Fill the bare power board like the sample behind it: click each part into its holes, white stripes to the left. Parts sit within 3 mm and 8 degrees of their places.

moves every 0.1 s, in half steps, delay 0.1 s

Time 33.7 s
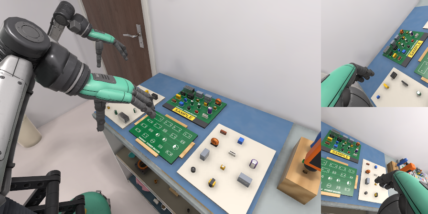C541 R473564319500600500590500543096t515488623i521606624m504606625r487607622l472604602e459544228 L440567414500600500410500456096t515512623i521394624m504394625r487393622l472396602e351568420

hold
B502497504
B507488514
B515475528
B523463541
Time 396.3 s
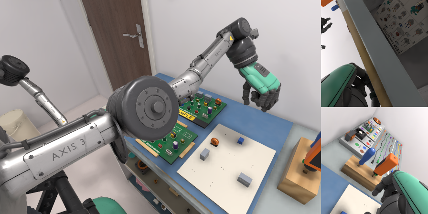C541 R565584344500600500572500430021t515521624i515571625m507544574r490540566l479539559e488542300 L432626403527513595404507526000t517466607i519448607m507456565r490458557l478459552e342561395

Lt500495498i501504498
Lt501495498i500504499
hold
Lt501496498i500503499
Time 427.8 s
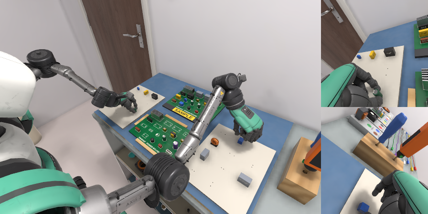C541 R565621344499600499572500430021t515521624i515571625m507544574r490540566l479539559e494604303 L454626400521597511487514402000t516462625i521438627m506456574r490460566l479461559e368563411

L500504500
hold
hold
hold
Lt508507500i500496500
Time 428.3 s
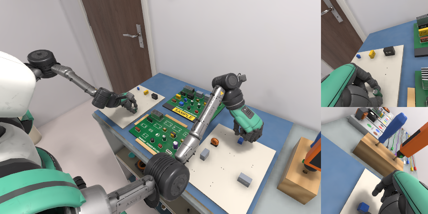C541 R565621344499600499572500430021t515521624i515571625m507544574r490540566l479539559e494604303 L454627400521597511487514402000t516462625i521438627m506456574r490460566l479461559e368563411

Lt509505499i499496500
Lt509504498i499496500
Lt503507499i500496500
Lt497507501i501496500
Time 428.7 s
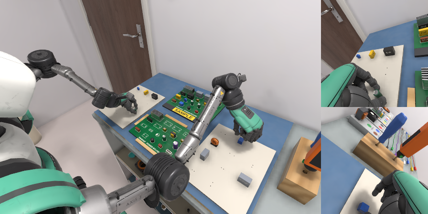C541 R565621344499600499572500430021t515521624i515571625m507544574r490540566l479539559e494604303 L454627400521597511487514402006t525466624i520434627m506456574r490460566l479461559e368563411

Lt495505501i501496500
Lt495502501i500496500
Lt497500500i500496499
Li500496499
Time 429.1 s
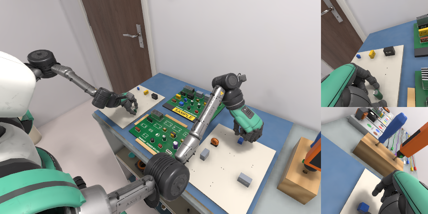C541 R565621344499600499572500430021t515521624i515571625m507544574r490540566l479539559e494604303 L454627400521597511487514402014t520472625i521429627m506456574r490460566l479461559e368563411

Li500496499
Li500499499
hold
L500500500500502500500t496500500i495500500
L500498500498514504500i494505500
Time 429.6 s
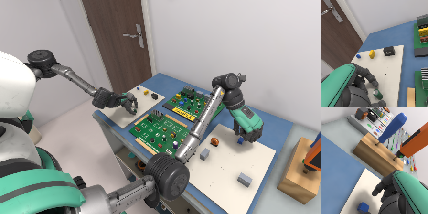C541 R565621344499600499572500430021t515521624i515571625m507544574r490540566l479539559e494604303 L454627400521597511487514402016t519472625i521426625m506456574r490460566l479461559e368563411

L501498503497526510500t496499500i495499500e478488500
L503498504496532512500t498494498i498504499m500500499r500499499l500500499
L503496504497534514500t500489497i501508498m500500497r500500497l500500497
L504496502496546518500t500501500i500502500m499500500r500500501l500500501
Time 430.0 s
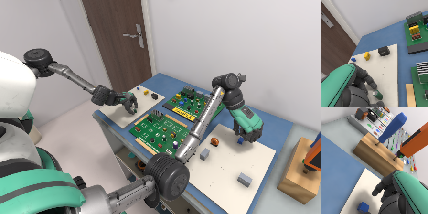C541 R565621344499600499572500430021t515521624i515571625m507544574r490540566l479539559e494604303 L454627400516599506468511406012t515469624i515428625m507456574r490460565l479460559e363561411

L505496503496556521500t500505501i500502501m500500501r500500501
L504498504496552518500i499501501e472488497
L504496502497540514500t500502500i499500500m500500501
L502496501499522506500t500494499i500506499m500500499r500500499l500500499
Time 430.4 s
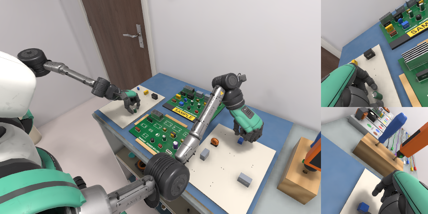C541 R565620344499600499572500430021t515521624i515571625m507544574r490540566l479539559e494603303 L455626401503600500437502422012t515471624i515432626m506456574r490460566l479461560e358559410

Lt500501500i500502500m500500501r500500501l500501500
Lr500500501
L500500500500500500500m500500501r500500501
hold
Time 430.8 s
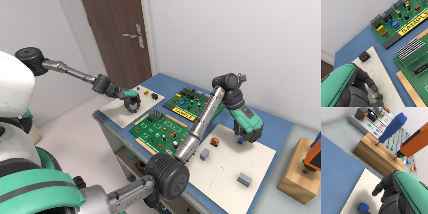C541 R565621344499600499572500430021t515521624i515571625m507544574r490540566l479539559e494603303 L455626401501600500432501427010t515471624i515434625m506456575r490460566l478461560e357560410

L500498500
Lt500498500i500503500
L500500500501500503500t500495500i500505500
Li500505500
Lt500496500i501505500
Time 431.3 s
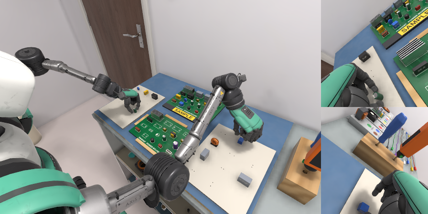C541 R565621344499600499572500430021t515521624i515571625m507544574r490540566l479539559e494603303 L455626401500600500432500427006t515469624i515438626m506456575r490460567l478461560e358559410

L500500500502500501500t500497500i501505500
L500498500t500497500i501505500
Lt499500500i500502499
L498496499t500495499i500506498m500500499r500500498l500499499
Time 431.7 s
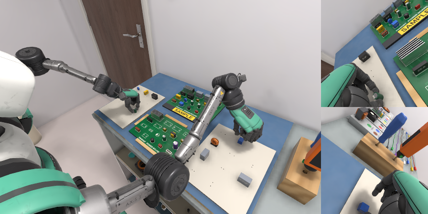C541 R565621344499600499572500430021t515521624i515571625m507544574r490540566l479539559e494603303 L455626401500600501432500427003t515467625i516441626m506456575r490460567l478461560e358559410

L498492499t501490497i501510496m500500497r500500497l501500497
L500486500t502487496i502512496
L500480500m500500497r500500497l501499497
L500474500t501487496i502513496m500500497r500500497l501499497
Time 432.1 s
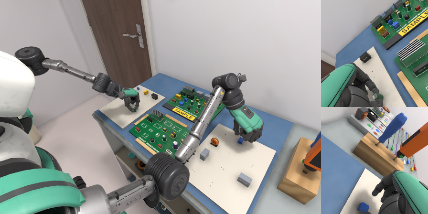C541 R565621344499600499572500430021t515521624i515571625m507544574r490540566l479539559e494603303 L455624401500600501432501427002t515466624i516442625m506456572r490460563l479461557e358558410

L498468499m500500497
L498470499m500500497r500500497l500500498
L501474498
L501484498t502487496m500500497r500499497l500500498
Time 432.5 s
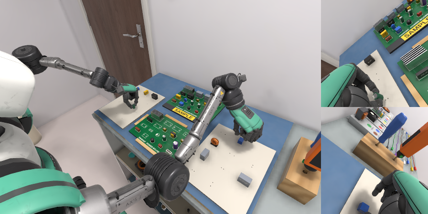C541 R565621344499600499572500430021t515521624i515571625m507544574r490540566l479539559e494603303 L455618401500600501432500427002t515466624i516442626m507456568r490460560l479460554e357557410

hold
Lm500500497r500499498l500499498
hold
L502500496m500500497r500499498
L513500484
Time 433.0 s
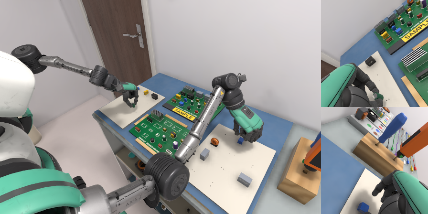C541 R565621344499600499572500430021t515521624i515571625m507544574r490540566l479539559e494603303 L455617401500600501432500427002t515466624i516442626m507456565r490459558l478459552e357556410

L527498464m500499498l500499499
L549498433500502500500r499499499e574484495
L569498407500504500500e606476484
L581500393503508499500e621476473
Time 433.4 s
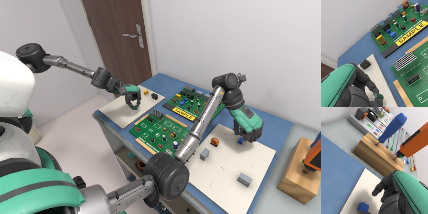C541 R565621344500600499572500430021t515521624i515571625m507544574r490540566l479539559e494604304 L462617391500600501431500427002t515466624i516442626m507455563r490458556l478458551e371554408

L584498390503510499500
L579506392503510499500
L570516401503510499500e604504454
L550526431503508499500
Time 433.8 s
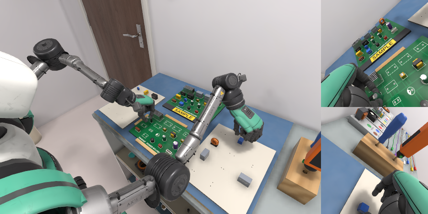C541 R565620344500600499572500430021t515521624i515571625m507544574r490540566l479539559e494604304 L479618369500600502427501432002t515466624i516442626m507455563r490458556l478458551e395552400

L527530464
L508522488501502498500
hold
hold
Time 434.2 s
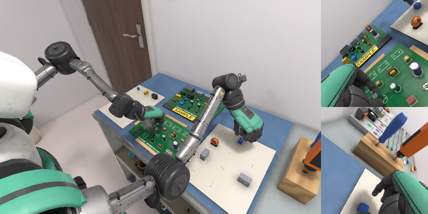C541 R565621344499600499572500430021t515521624i515571625m507544574r490540566l479539559e494604304 L484623361500600504425502434002t515466624i516442626m507455563r490458556l478458551e401554397

hold
L500502500498502499500
L500506500
L498508499500502500500
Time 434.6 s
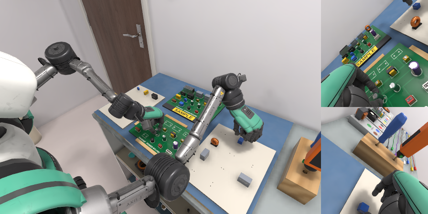C541 R565621344499600499572500430021t515521624i515571625m507544574r490540566l479539559e494604303 L484623361501600503424502435002t515466624i516442626m507455563r490458556l478458551e401555397

L498506499
L500504500
L500506500
L500508500
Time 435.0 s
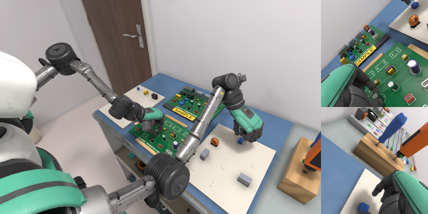C541 R565620344499600499572500430021t515521624i515571625m507544574r490540566l479539559e494604304 L484624361501600503424502435002t515466624i516443626m507455563r490458556l478458551e401555397

L500510500
L500510500
hold
hold
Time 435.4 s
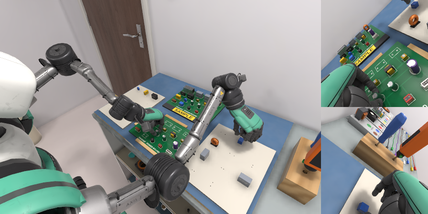C541 R565620344500600499572500430021t515521624i515571625m507544574r490540566l479539559e494604303 L484625361501600503424503435002t515466624i516443626m507455563r490458556l478458551e401556397

L499510502t503483494i503517493r500499500
L497512501t503482494
L497514501i503518493
hold
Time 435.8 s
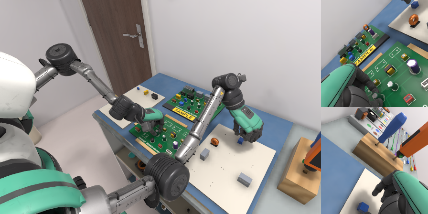C541 R565620344499600499572500430021t515521624i515571625m507544574r490540566l479539559e494604303 L484625361501600503424503436002t515466624i516443625m507455563r490457556l478458551e401556398

hold
L497518501t503479492i504520491
L497522501t503477491i504523490
L498524499i504523489
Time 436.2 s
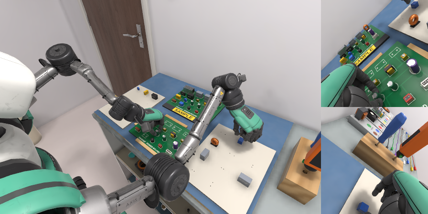C541 R565620344499600499572500430021t515521624i515571625m507544574r490540566l479539559e494604303 L484626361501600503424503435001t515465624i517443626m507455563r490457556l478458551e401557398

L496516498
L496514498t504477491i502523489
hold
hold
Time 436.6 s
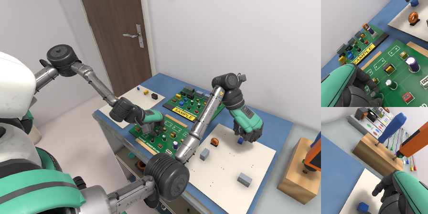C541 R565620344500600499572500430021t515521624i515571625m507544574r490540566l479539559e494604304 L484627361501600503424503435001t515465624i517443625m507455563r490457556l478458551e401557398

L498506499t502488496i501512495
L500498500t500499500i501500500
L500496500t500501500i501499500
Lt500502500i501499500
